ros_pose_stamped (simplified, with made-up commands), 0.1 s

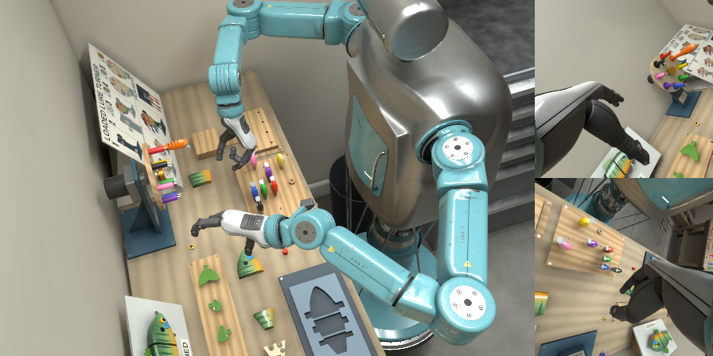R 467 -88 182, 58 4 -81, -65 62 -44, 17, tips 15 25 124, 15 69 126, 6 43 74. L 535 186 264, 45 -25 -86, -74 43 -51, 96, tips 15 12 123, 21 -106 124, 4 -106 125. Base. Camera 550 783 1182, -13 -61 -78, -95 29 -8
right_pose: {position: {x: 0.4669, y: -0.0884, z: 0.1824}, orientation: {x: -0.422, y: 0.853, z: -0.117, w: 0.283}}
right_gripper: {position: 0.0165}
right_thumb: {thumb_x: 0.0149, thumb_y: 0.0247, thumb_z: 0.1240}
right_index: {index_x: 0.0153, index_y: 0.0692, index_z: 0.1257}
right_middle: {middle_x: 0.0062, middle_y: 0.0432, middle_z: 0.0741}
left_pose: {position: {x: 0.5353, y: 0.1860, z: 0.2640}, orientation: {x: -0.481, y: 0.835, z: -0.227, w: 0.139}}
left_gripper: {position: 0.0960}
left_thumb: {thumb_x: 0.0152, thumb_y: 0.0120, thumb_z: 0.1231}
left_index: {index_x: 0.0212, index_y: -0.1057, index_z: 0.1242}
left_middle: {middle_x: 0.0041, middle_y: -0.1062, middle_z: 0.1253}
base: {forward: 0.0000, left: 0.0000, turn_left: 0.000}

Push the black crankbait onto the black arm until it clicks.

right_pose: {position: {x: 0.4572, y: -0.0668, z: 0.1680}, orientation: {x: -0.504, y: 0.834, z: -0.099, w: 0.202}}
right_thumb: {thumb_x: 0.0150, thumb_y: 0.0246, thumb_z: 0.1240}
right_index: {index_x: 0.0152, index_y: 0.0683, index_z: 0.1256}
right_middle: {middle_x: 0.0061, middle_y: 0.0433, middle_z: 0.0743}
left_pose: {position: {x: 0.5353, y: 0.1860, z: 0.2641}, orientation: {x: -0.480, y: 0.836, z: -0.228, w: 0.139}}
base: {forward: 0.0001, left: 0.0000, turn_left: 0.000}
